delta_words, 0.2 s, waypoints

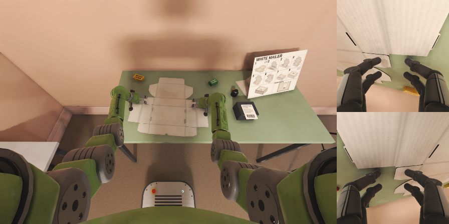R 220 790 575, -21 84 50, -97 -22 -5, 51, tips 18 -33 146, 18 34 146, -18 34 146, -18 -34 147. L -207 790 610, 30 84 46, -95 22 21, 51, tips 18 33 146, 18 -34 147, -18 -34 147, -18 34 147. Base. Head 0 57. Camera 821, 0 84 54, 100 0 0

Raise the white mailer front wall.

R left 4 down 1 near 50 tipleft 1 open 2t501498501i500500500m500500500r500500500 L left 3 down 2 near 64 tipaway 0 open 3t501502501i500500500m500500500r500500500 B500500500
